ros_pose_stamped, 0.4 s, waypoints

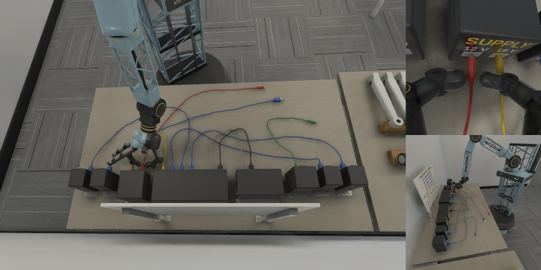R 610 -527 39, 39 -58 -72, -60 -75 28, 16, tips 0 -21 158, 30 125 157, 0 18 160, -30 123 158. Base. Camera 992 -383 976, -36 14 -92, 53 85 -7
pose: {position: {x: 0.6098, y: -0.5266, z: 0.0388}, orientation: {x: 0.891, y: -0.257, z: 0.286, w: 0.241}}
gripper: {position: 0.0159}
thumb: {thumb_x: 0.0000, thumb_y: -0.0209, thumb_z: 0.1580}
index: {index_x: 0.0303, index_y: 0.1248, index_z: 0.1569}
middle: {middle_x: 0.0000, middle_y: 0.0183, middle_z: 0.1600}
ring: {ring_x: -0.0303, ring_y: 0.1233, ring_z: 0.1578}
base: {forward: 0.0000, left: 0.0000, turn_left: 0.000}

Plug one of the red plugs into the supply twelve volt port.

pose: {position: {x: 0.6070, y: -0.5272, z: 0.0328}, orientation: {x: 0.891, y: -0.254, z: 0.286, w: 0.245}}
gripper: {position: 0.0162}
thumb: {thumb_x: 0.0000, thumb_y: -0.0208, thumb_z: 0.1581}
index: {index_x: 0.0303, index_y: 0.1237, index_z: 0.1571}
middle: {middle_x: 0.0000, middle_y: 0.0184, middle_z: 0.1599}
ring: {ring_x: -0.0303, ring_y: 0.1236, ring_z: 0.1575}
base: {forward: 0.0002, left: 0.0000, turn_left: -0.001}
